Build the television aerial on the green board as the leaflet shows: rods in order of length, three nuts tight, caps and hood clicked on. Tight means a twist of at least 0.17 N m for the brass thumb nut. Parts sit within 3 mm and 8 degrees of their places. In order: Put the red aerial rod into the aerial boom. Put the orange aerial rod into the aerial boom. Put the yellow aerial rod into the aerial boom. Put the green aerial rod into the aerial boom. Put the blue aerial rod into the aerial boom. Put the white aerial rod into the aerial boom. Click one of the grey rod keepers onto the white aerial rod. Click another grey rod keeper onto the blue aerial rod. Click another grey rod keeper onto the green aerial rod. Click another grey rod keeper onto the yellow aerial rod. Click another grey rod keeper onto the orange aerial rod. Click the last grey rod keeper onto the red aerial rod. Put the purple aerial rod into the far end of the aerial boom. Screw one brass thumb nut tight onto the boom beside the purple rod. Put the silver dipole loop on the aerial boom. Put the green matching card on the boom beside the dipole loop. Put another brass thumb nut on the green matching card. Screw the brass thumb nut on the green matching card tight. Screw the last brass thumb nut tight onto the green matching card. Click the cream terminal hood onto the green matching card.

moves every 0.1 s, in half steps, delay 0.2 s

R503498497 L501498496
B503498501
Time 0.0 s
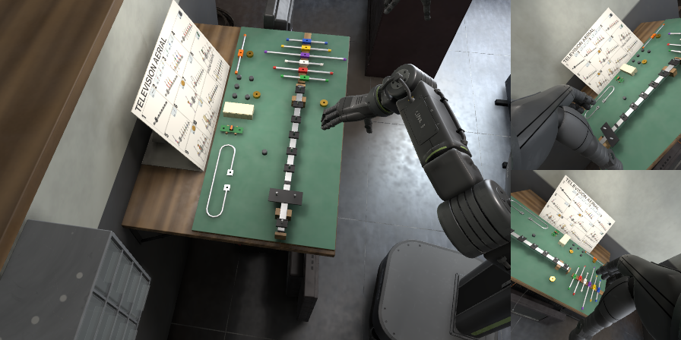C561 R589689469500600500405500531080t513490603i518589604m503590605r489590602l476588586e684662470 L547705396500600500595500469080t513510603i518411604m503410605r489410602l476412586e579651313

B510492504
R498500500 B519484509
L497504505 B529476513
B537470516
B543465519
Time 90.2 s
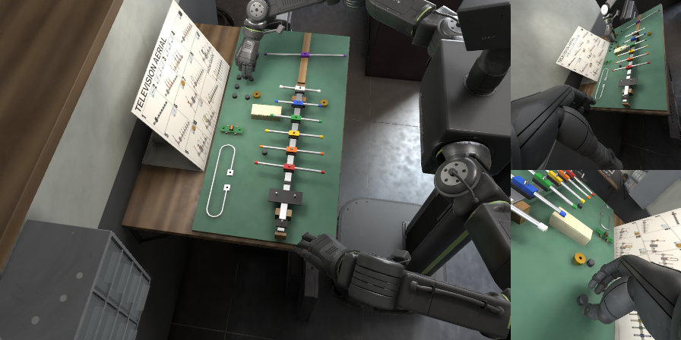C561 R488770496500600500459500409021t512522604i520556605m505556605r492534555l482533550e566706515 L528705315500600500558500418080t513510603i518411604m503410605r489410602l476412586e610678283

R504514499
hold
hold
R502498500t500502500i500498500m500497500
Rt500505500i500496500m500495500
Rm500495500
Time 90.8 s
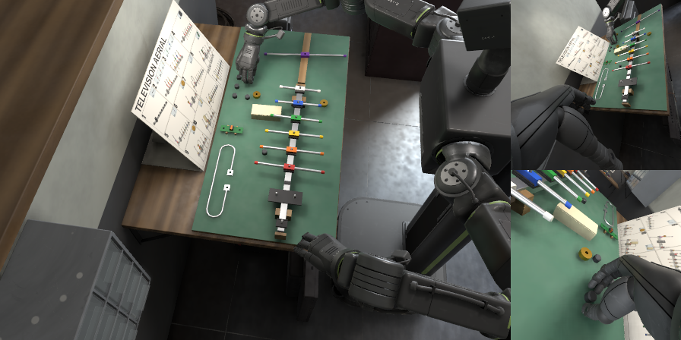C561 R489774496500600500459500409021t512522604i520556605m505556605r492534555l482533550e566709514 L528705315500600500558500418080t513510603i518411604m503410605r489410602l476412586e610678283

Rt500504500i500496500m500495500
Rt500504500i500496500m500497500
Rt501502499i499500500m500498499
Rt501506498i500499499m500497498r500500498l500500499
Rt501510496i499497498m500495497l501500498
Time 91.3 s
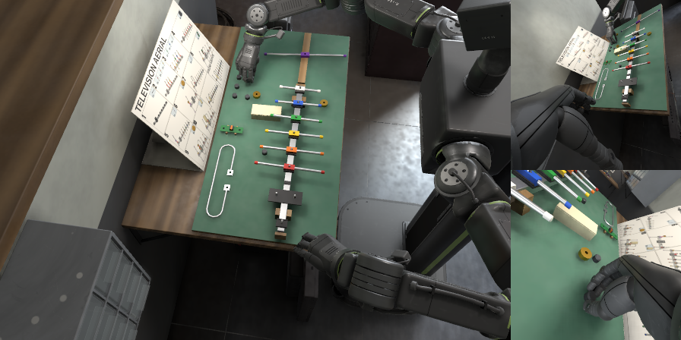C561 R489774496500600500459500409011t512527604i520551605m505551606r492534555l482533550e566709514 L528705315500600500558500418080t513510603i518411604m503410605r489410602l476412586e610678283

R502494500r500500497
R504468499t500509497i499495499l501501498
R514440495m499495498r500500498l501500498
R537422482r500500498l500500498
R565422468t500509497r500500498l500500498e561440547
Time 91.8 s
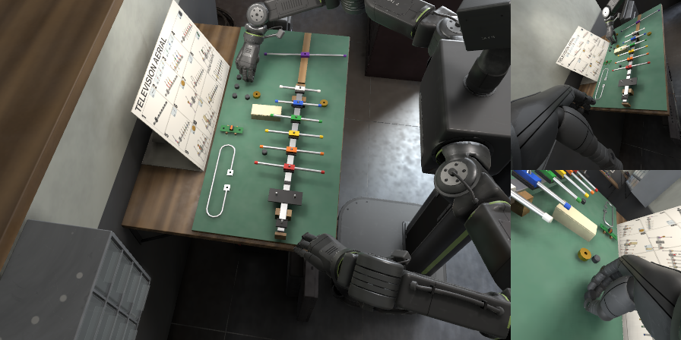C561 R489773496500600500459500409009t513529603i519551604m506550605r492534553l483533548e566708515 L528705315500600500558500418080t513510603i518411604m503410605r489410602l476412586e610678283

R591442454t501510497r500500498l500500498
R608464445r500500498
R612484443r500500498l500501498
R608494445499500498500
R596500451e559492527
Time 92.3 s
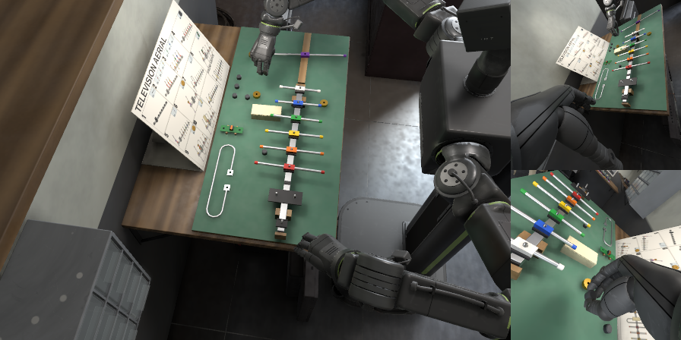C561 R503758488499600501459500409009t513529603i519551605m505550605r492534550l482533545e581697525 L528705315500600500558500418080t513510603i518411604m503410605r489410602l476412586e610679283

R584502458t500510497i500494498m500494498r500501499l500501499
R568504465
R552506473
R530504485
R514502493r499501499
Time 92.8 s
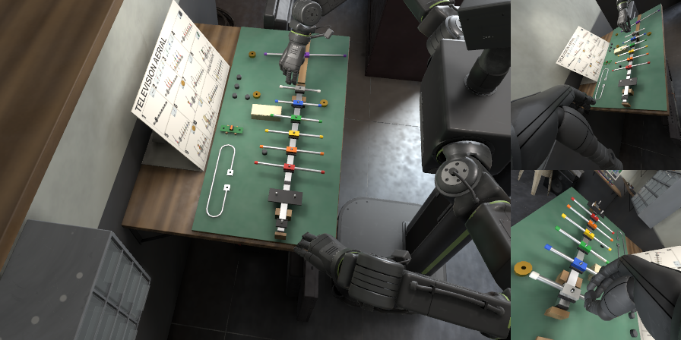C561 R524758477499600501459500409008t512529604i520551605m505550605r492535548l482535543e595695532 L528705315500600500558500418080t513510603i518411604m503410605r489410602l476412586e610678283

hold
hold
hold
R503504503498500500500
R503510503
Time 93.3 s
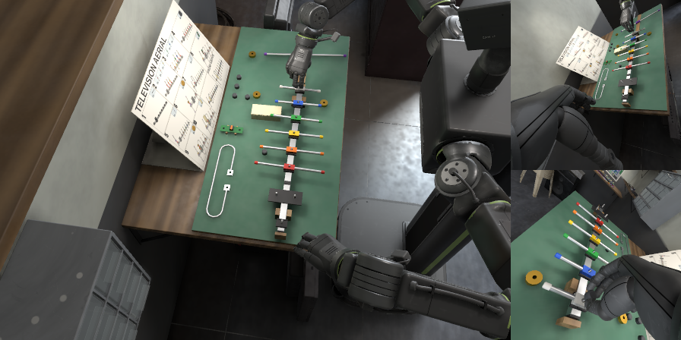C561 R527759475500600500459500409008t512529604i520550605m505549605r491536547l482535543e597696532 L528705315500600500558500418080t513510603i518411604m503410605r489410602l476412586e610678283

R501512502
R502512500
R502510500
R502508500t501508498i499496499m500496498
Rt500503499i500499499m500499499
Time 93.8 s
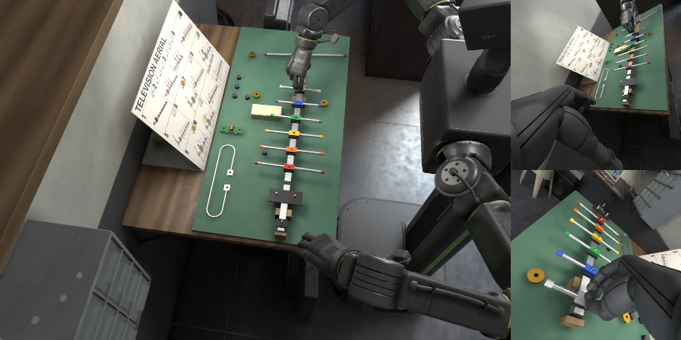C561 R527761475500600499459500409008t512529604i520550605m505549605r491536547l482535543e597697532 L528705315500600500558500418080t513510603i518411604m503410605r489410602l476412586e610678283

Rt500499500i500501500m500501500
Rt500499500i500502500m500501500
Rt500498500i500502500m500502500
Rt500498500i500503500m500502500
Rt500498500i500502500m500503500
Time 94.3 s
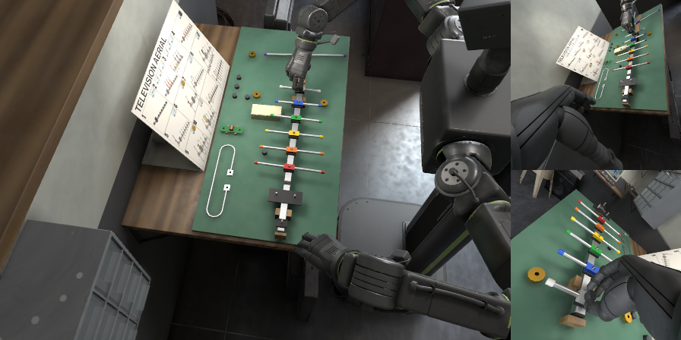C561 R527762475500600499459500409012t512527604i520552605m505551605r491536547l482535543e596697532 L528705315500600500558500418080t513510603i518411604m503410605r489410602l476412586e610678283

Rt501498500i500502500m500504500r500500501l500499502
R502498500t501498500r500499503
R502492500i500501500r500499506l501498505
R502484500t500498500l500500503
R499478496i499501501l500500502
